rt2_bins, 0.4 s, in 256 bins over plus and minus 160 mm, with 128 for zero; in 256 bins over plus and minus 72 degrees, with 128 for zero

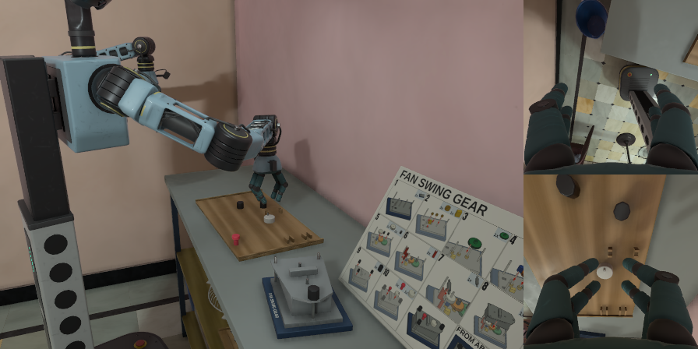R 482 -240 74, -3 -9 -100, 98 -19 -1, 31, tips 19 -24 131, 19 24 131, -19 23 131, -19 -23 131. L 342 335 297, 0 0 -100, 0 -100 0, 112, tips 19 66 131, 19 -66 131, -19 -66 131, -19 66 131. Base. Camera -240 -1246 555, 54 78 -31, 82 -57 -1

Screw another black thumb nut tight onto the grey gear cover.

0 144 155 116 128 128 151 183 128 128 128 128 128 128 128 128 128 128 128 128 128 129 128 128 128 128 0 128 128 128 128 128 128 128 128 128 128 128 128 128 128 128
